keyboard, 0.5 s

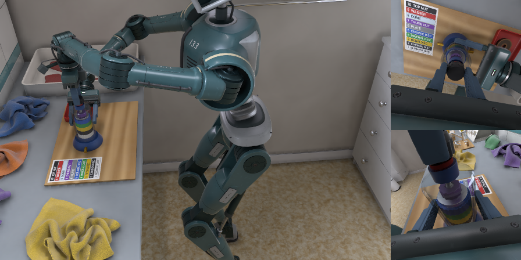R -414 894 1185, 8 35 -93, -100 0 -9, 70. L -415 796 1184, 0 100 0, -11 0 99, 34. Base. Camera 1003, -1 62 78, 100 2 0

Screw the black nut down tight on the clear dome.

R> x8 L> f1 e58 x34
